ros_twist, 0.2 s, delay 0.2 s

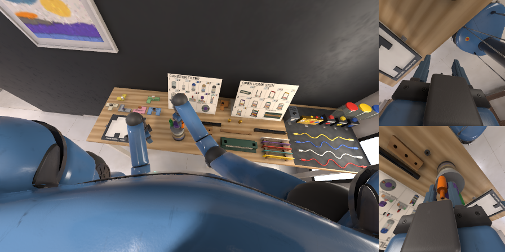R 482 105 227, 0 0 -100, -80 61 0, 32. L 362 306 201, 0 0 -100, -78 -62 0, 56. Base. Camera 93 8 947, 46 6 -89, 13 -99 0

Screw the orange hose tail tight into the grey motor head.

right_twist: {linear: {x: 0.001, y: -0.002, z: 0.004}, angular: {x: 0.00, y: 0.00, z: 2.24}}
right_gripper: {position: 0.032}
left_twist: {linear: {x: 0.000, y: 0.000, z: 0.000}, angular: {x: 0.00, y: 0.00, z: 0.00}}
left_gripper: {position: 0.056}
cmd_vel: {linear: {x: 0.000, y: 0.000}, angular: {z: 0.00}}
